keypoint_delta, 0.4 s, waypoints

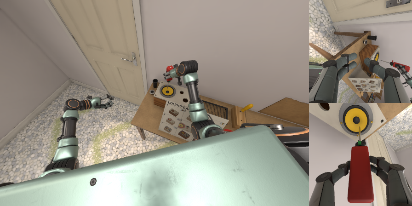R 111 534 552, -25 77 59, -92 0 -40, 35, tips 0 -27 145, 12 26 146, -12 26 146. L -315 639 398, 58 61 54, 44 -79 43, 17, tips 0 17 145, 12 -16 147, -12 -17 147. Base. Camera 1670, 0 86 51, 100 0 0

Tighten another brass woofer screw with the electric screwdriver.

R468516491447499483485499477t500537482i500470488m500471489 L500500500498503497502496501t500500500i500500500m500500500 B500500500
